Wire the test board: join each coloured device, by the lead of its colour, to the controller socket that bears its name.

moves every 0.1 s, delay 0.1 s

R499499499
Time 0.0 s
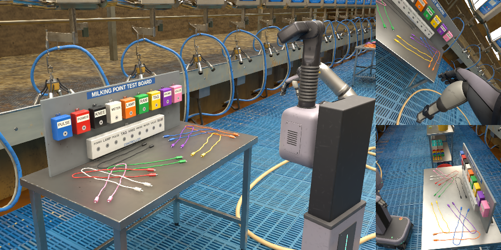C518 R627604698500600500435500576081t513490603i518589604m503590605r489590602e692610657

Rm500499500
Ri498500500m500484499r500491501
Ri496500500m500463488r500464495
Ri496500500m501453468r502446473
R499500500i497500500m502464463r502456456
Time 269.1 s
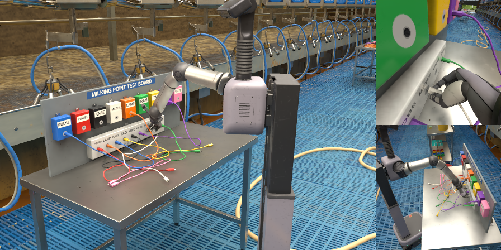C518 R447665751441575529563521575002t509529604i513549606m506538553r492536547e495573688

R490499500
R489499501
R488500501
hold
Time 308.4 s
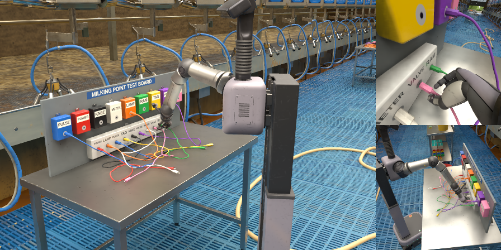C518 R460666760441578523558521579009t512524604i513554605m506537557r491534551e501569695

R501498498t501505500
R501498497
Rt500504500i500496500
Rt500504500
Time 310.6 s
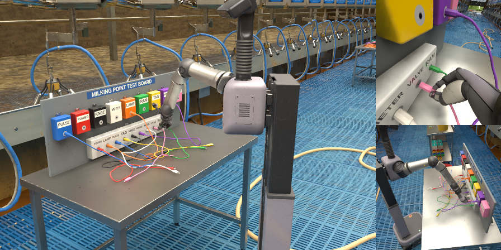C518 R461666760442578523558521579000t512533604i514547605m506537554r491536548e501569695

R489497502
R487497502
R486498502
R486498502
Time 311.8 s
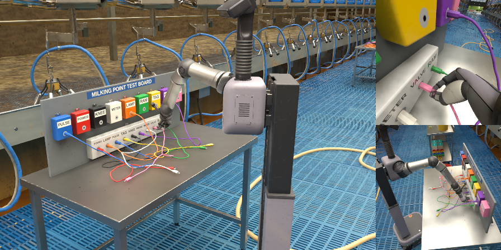C518 R459665760441578523558520579000t512533604i513547605m506537553r491536547e501569695

hold
R500500499m500501499
Rt502509496i502490495m500500501r500499501e497501497
R501500498t501492500i500507500m500500504r500499504
R502499497500499500500t500480500i499519500m500499508r500497506
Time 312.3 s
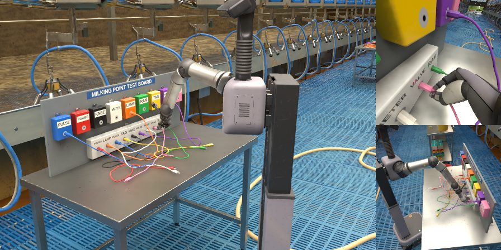C518 R459666760441578523558521579000t512532604i514547605m506537553r491536548e500569695

R509496493501498500500t500478501i499521501r500498506
R518490488501497500500t500484500r500499504
R529479480501495499500t500493500i500506500m500500503
R536469474501494500500i500501500r500500501
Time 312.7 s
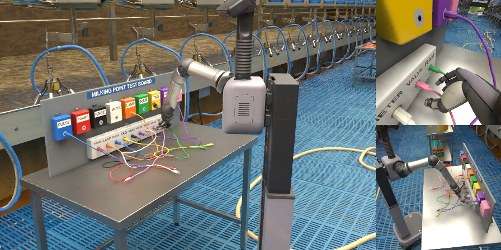C518 R465663757441578521555519581029t513511604i513568606m506537561r491534555e503563695

R535459471502489501500
R528456470504484504500
R519468470506476506500t500501500
R512484469508469509500
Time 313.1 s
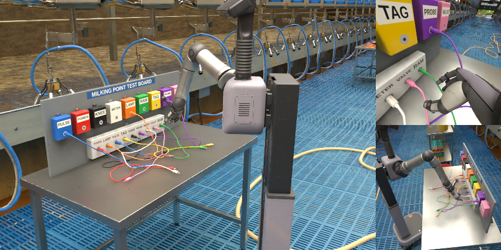C518 R475649746435575514539517591029t512510604i513568606m506537563r491533555e521546701

R507498468508463509500
R504503468507460508500e541512525
R503504467506459503500e518506510
R502504467506459498500e501499499
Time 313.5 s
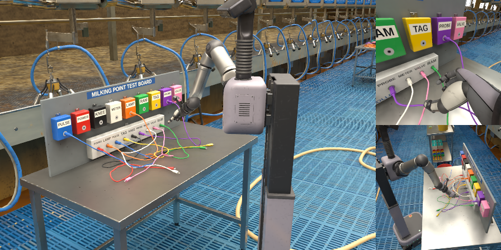C518 R477648736428568491498511599028t512511604i513568606m506537563r491533555e536549710

R502504467508459492500e496496496
R502507469510461489500
R502518472511464489500
R502532476511468491500
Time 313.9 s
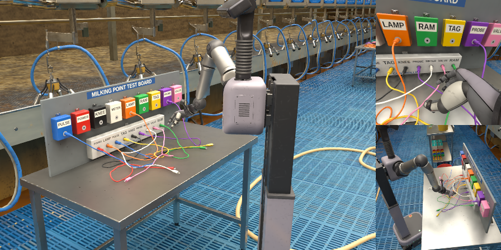C518 R479652723448578465447503585028t512511604i513568606m506537563r491533555e535548709

R500545482508477495500
R497551489504487498500
R496544493502493500500
R496532495501495500500
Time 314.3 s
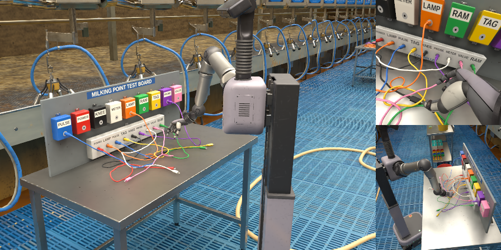C518 R479667718460583461431501572028t512511604i513568606m506537563r491533555e532563715

R497516496501496500500
hold
hold
R500500499
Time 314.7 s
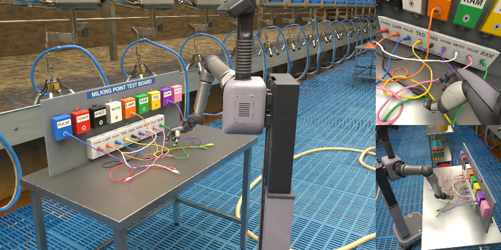C518 R478673717462583460428500569028t512511604i513568606m506537563r491533555e532567717

hold
hold
R497501496t500504500i500496500
R494503492501499500500t500512500i500488500
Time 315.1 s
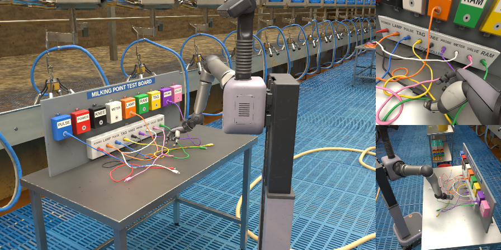C518 R477674716462583460428500569026t513513604i513566606m506537563r491533555e532567717

R491504490501498499500t500509500i500490500
R491505489501497499500t500506499i500494499m500500499
R491504489501497499500t500501500i500496500m499500500
R492504490t500501500i500496499
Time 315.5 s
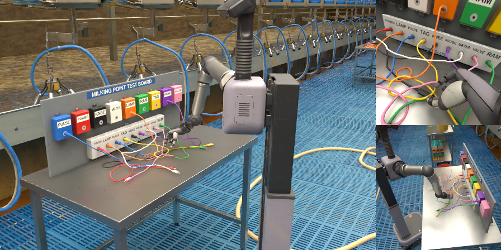C518 R474676713464584460425500567013t513521604i513557605m505537562r491533555e529569716

R493503492501498499500t501508499i502490498m500500499r500501499
R495503494t500501500i500498500m501500500r500500501
R497506496t501507498i501493498m500500499r500500499
R499509498t500498501i499505501m500500501r500500501
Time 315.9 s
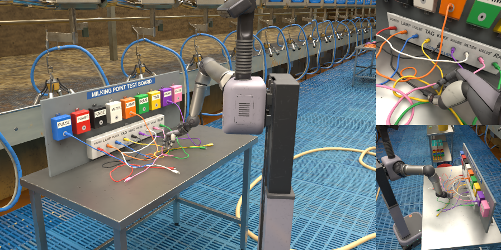C518 R472677711465585460424500565007t513525604i514551605m506537562r491534555e526570715

R499511498
R499510497t499497501
R498507495
R498507495t498498501
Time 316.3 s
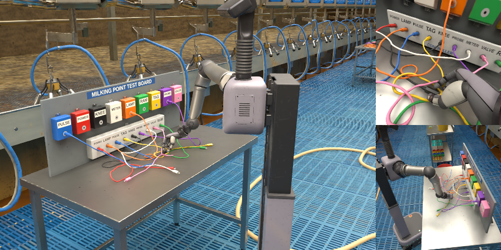C518 R472680711465584460425500566008t514526604i513555605m505537563r491534556e526573716

Rt498496501i499501500
R497506497
Rt497495501
R498506497t497494501
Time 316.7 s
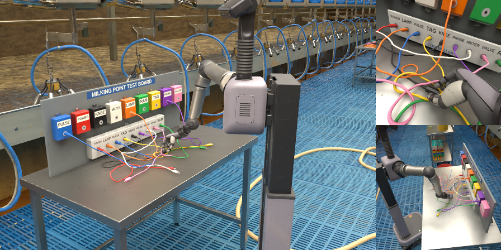C518 R472680710465584459424500566008t514525604i512555605m505537563r491534556e525573716

hold
Rt498500501i500497500
Rt499502501i500496500
Ri500496500
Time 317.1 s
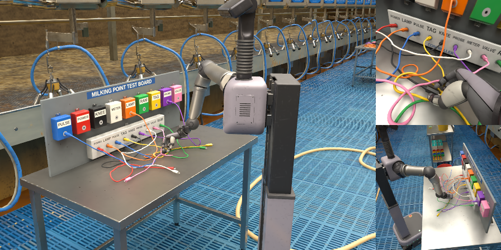C518 R472680710465584459424500565006t514527604i513553605m505537563r491534556e525573715

Rt499503500i501495500
Rt499504499i501494499
Rt500514496i503485495m500500498r500500498
Rt501522491i504477490m500500497
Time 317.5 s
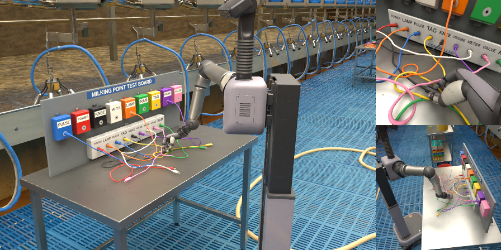C518 R471680710465584459424500565002t515528604i514550605m505537562r491534555e525574715

Rt501524490i504477489r500500497
Ri504477489m500500497
Rm500500497r500500498
Rt501524490r500500498
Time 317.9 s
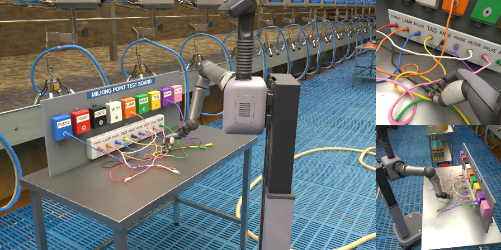C518 R471680710465584460424500566001t515529604i513549605m505537558r491534552e525574715

Rm500500497r500500498
R500504498
R498503496m500500497r500500498
R497503493
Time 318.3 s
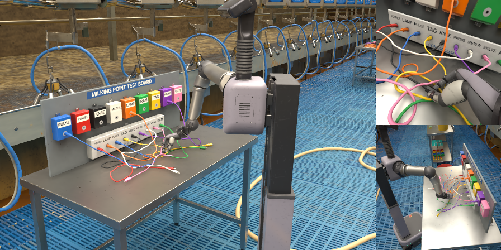C518 R471680710465584460425500566001t516529604i513549605m506537555r491534550e525574715

R495502491
R494499490m500501498r500501498
R495493491
R497486493
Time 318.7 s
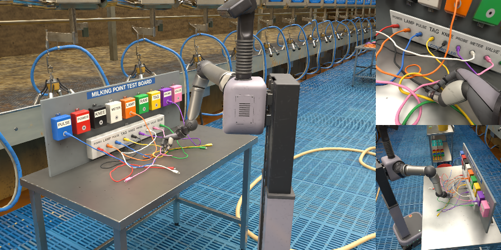C518 R469680707465584460425500566000t516532604i514547604m506538553r491535548e523573714

R500479496t500520491i504480491r500501499
R502476498t499514494i503486494
R501480499t499515493i503485492m500500501r500501500
Rt497497502i500502502m500499510r500498508
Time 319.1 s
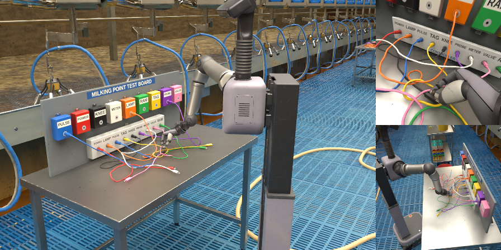C518 R469672706465585460424500566000t515536603i514543604m506538553r491536547e524566713

Rt497499502i500500502
hold
Rt499502500i500497499
Rt500512496i502487495m500500499r500500499
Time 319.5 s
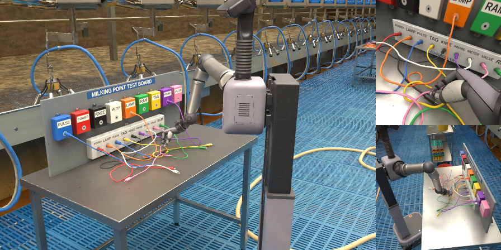C518 R469672706465585460424500566000t513535605i514543605m506537562r491534555e524565713

Rt502521491i504478490m500500497r500500498
Rt501516493i503484493r500500497
Rt501509496i502490496m500500498
R500501499t501504498i501495498
R500503499500501500500t501496499i500504500m500500502r500500502
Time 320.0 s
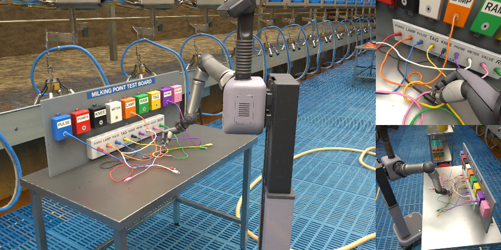C518 R469672706465585460425500566000t512535604i515543605m506537559r491534552e524565713

R500506500500502500500t500490500i498511500m500500503r500500503
R500508500500503500500t500490500i499512500r500500503
R500510500501504500500i499509501
R500511500501505500500
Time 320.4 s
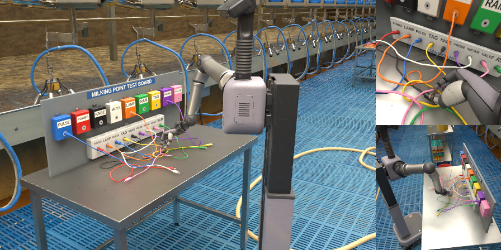C518 R469675707464585461427500568007t512525604i513554605m506537562r491534555e523568713

R500510500i499501500
R500508500500503500500
R500508500t500500501
R500509499i500499500
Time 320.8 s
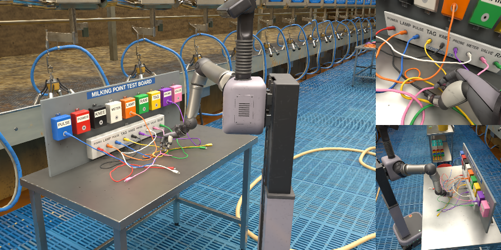C518 R469678707462585463429500571009t512524604i513555606m506537562r491534555e521571713

R500509499t500501500
R500508498t500501500
R499507499t500502500i500498500
R499507499t499502500i500498499
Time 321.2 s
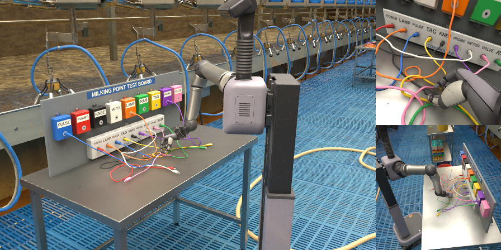C518 R469680707462585463430499571008t514525605i513553606m506537562r491534555e520573713

hold
Rt498502500
hold
Ri499501500
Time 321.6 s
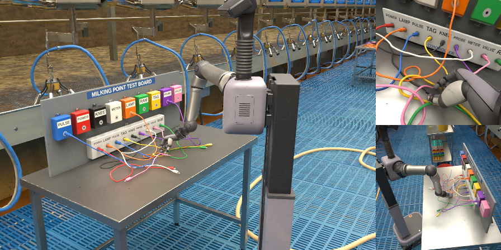C518 R469681707461585463430499571007t513525605i513552605m506537562r491534555e520574713

Rt499502499
Rt499503499i499499501
Rt500502500i500498501
Rt500501500
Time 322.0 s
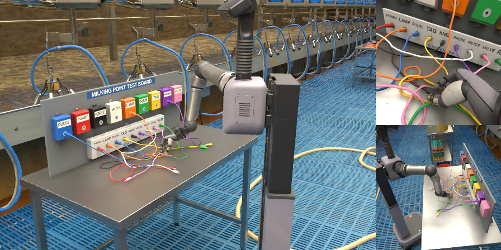C518 R469680707461585463430499571006t512526605i513552605m506537562r491534555e520574713

Ri500495500
hold
Ri500496500
Rt501511497i502490497m500500499
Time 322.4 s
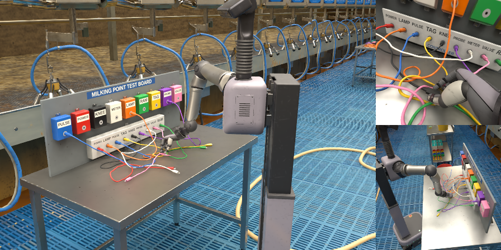C518 R468680707461585463430499571006t512525605i513550606m506537562r491534555e520574713

Rt502521493i503481492m500500497r500500498
Rt503528488i505474486
Ri504475487m500500497r500500497
Rm500500497
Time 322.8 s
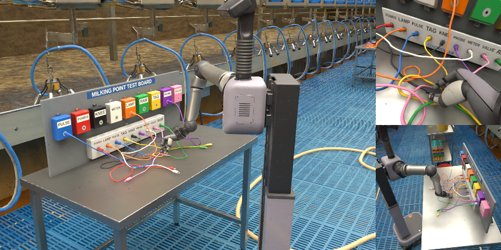C518 R469681707461585463430499571003t512528604i514549606m506537559r491534553e520574713

Rt503526489r500500498
Rm500500497r500500498
R501502498
R501500498m500500498r500500498
R502497498m500500498r500501498
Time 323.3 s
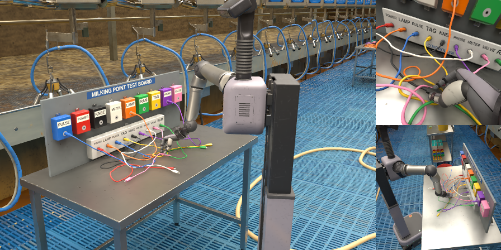C518 R469681707462585463430499571002t512528604i514549606m506537555r491534550e520574713

R502494499
R503490500
R504488500t503520492i503480491m500501498r500501498
R504491500t502513496i502487495
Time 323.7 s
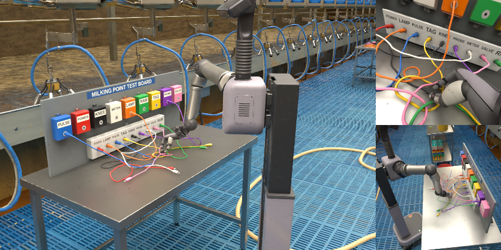C518 R470678707462585463430500571002t512528604i514549606m506537554r491535548e522571713

hold
Rr500501499
R500499499
hold
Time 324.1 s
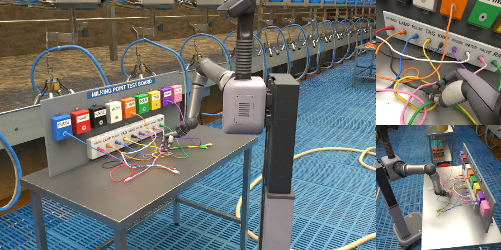C518 R470677707462585463430500571004t511527604i514549606m506538552r491536547e522570713

R501498499
R506493501500499500500
R514487503500496500500
R526483497500493500500
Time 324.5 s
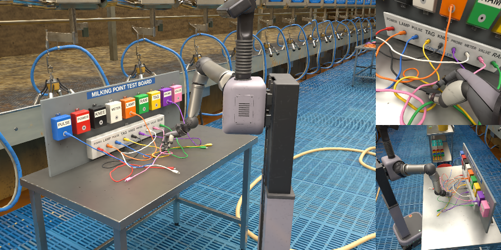C518 R473674708463585462428500569004t511527604i514549606m506538552r491536547e524568714

R536482489500490500500
R539487477500487501500
R539492468499486501500t502515496i501486495
R537498462499486500500t502517494i502483493
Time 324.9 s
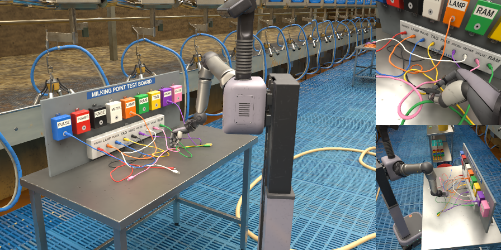C518 R487670700469584456418499557003t512528605i513549606m506538552r491536547e530562714

R535501460499486500500t503520493i503481492
R534505459499485500500t503522491i504478490
R534508460498485501500t503524490i505476489
R532515465498485501500t503526489i504474487
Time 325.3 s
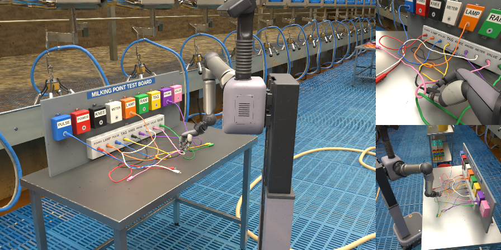C518 R498672687476584451410500544002t512529604i514549606m506538552r491536546e531565715

R529521471498486500500
R521524480499489500500
R513522488t499518491
R505515496t499517491
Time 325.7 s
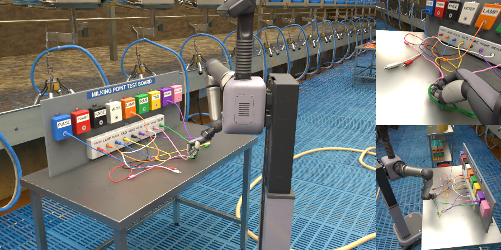C518 R506680679482583447405500531000t517538602i514543604m506538552r491536547e535575719

Rt496495502i500502501m500499507r500498507
Rt496497502i500499501m499499510r500498509
R500500499t496498502r500498508
Rt497501501i500497500
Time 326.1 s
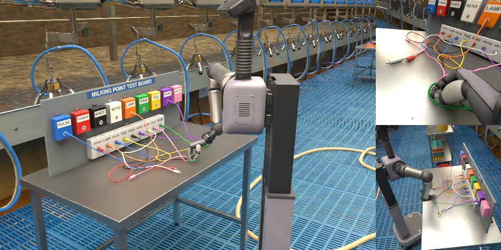C518 R507681679482583447405500531000t514535604i514544606m505537562r491534555e536576720

Rt498503501i501496499
Rt498491500i499507500
Rt498480499i499516499
Rt497468497i499522499
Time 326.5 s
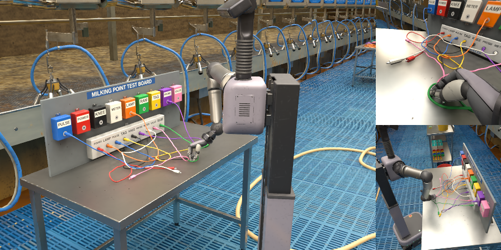C518 R507681679483583447405500531000t514530603i514549604m505537562r491534556e536576720

Rt498467497i499524499
Rt498469498i499524500
Ri499524500
Ri499523499
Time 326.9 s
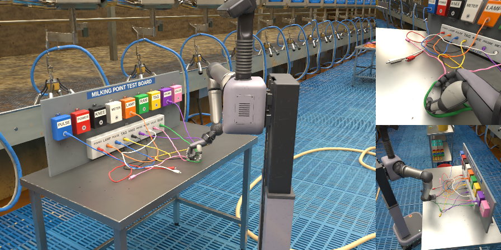C518 R507681679483583447405500531028t513510602i514563604m505537562r491534556e536577720

Rt500492502i499503501
Rt500509503i500485500m500499498r500500498
Rt501522500i502473496m500500497
Rt501528497i503472493r500500497
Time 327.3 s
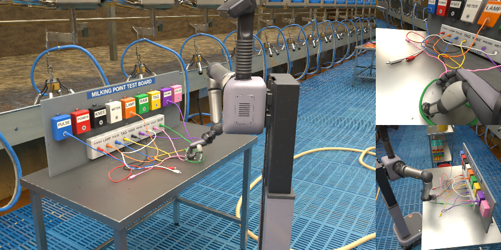C518 R507681679483583447405500531023t514511604i514556604m505537561r491534554e536576720

R499500499t498500500i499511501m500500502r500500501
R500495500t498489501i498521504
R501484502t498485502m500500502
R502476505t499491501
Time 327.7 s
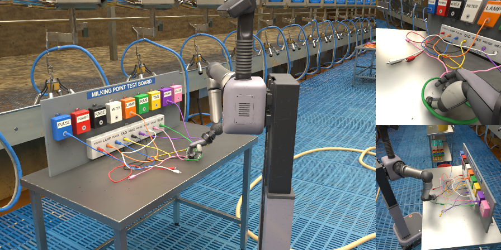C518 R507679680483583447405500531025t512513604i513566605m505537562r491534555e534574719

R502472508t500497500
R502476508
R502486505
R501494502t501500500
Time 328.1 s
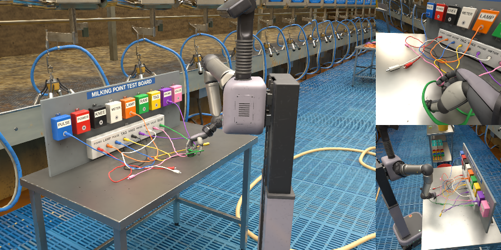C518 R508671683483583447405500531029t512511604i513568605m505537562r491534555e530565715

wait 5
R500500498
hold
R500500498
Rt500500499
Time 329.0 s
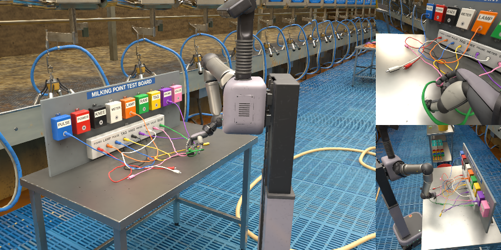C518 R508671683483583447405500531029t513511605i513568605m505537562r491534555e530565715

hold
Rt499500500
Rt500502500i500498500
R499499500t500511500i500489500
R498497502t500505500i500495500
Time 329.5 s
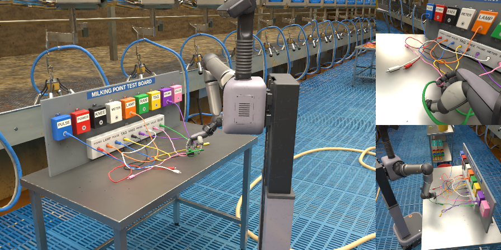C518 R508671683483583447405500531024t513514604i513565605m505537562r491534555e530565715

R498494505t500500501i500499500
R498491507t500502500i500496500
R499487509t500503500i500496500e499485494
R501483511t500505500
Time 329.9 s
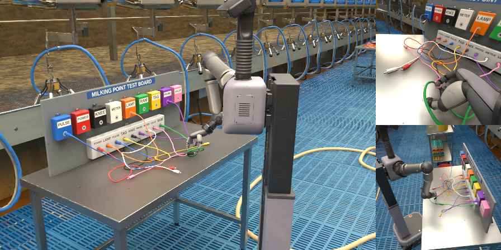C518 R507668686483583447405500531016t513519604i513559605m505537562r491534555e529561713

R503479514t500505499i500495499
R504477515t501514496i502486496m500500498r500501498
R504478513t500501500i500498500m500500501r500500501
R503480511t501508498i501493498m500500499r500500499
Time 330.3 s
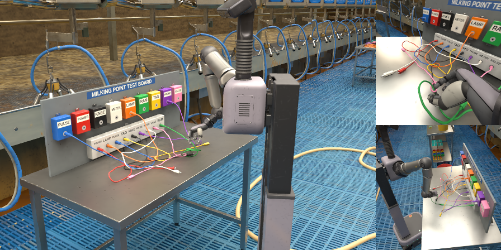C518 R508661690483583447405500531003t513528602i514550603m505537561r491534554e527553709

R502487507t499494502i498507502m500500501r500500501
R501493503i499505501
Rr500500501
hold
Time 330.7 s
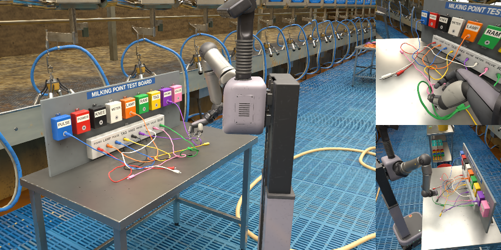C518 R509657692483583447405500531011t512523604i513556605m505537562r491534555e526550707

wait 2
R497500498499501501500
R492499497498503503500
R485498496497507505500e501506504
R479497496495511508500e500508505
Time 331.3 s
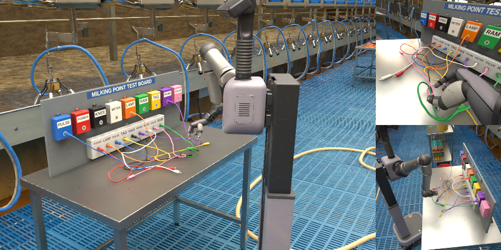C518 R507657692480582446406498533012t512522604i513556605m505537562r491534555e527551708

R473496495494515510500e500512506
R469495497493520512500e501515508
R466493499492524514500e503517510
R465492504492528515500e505519512
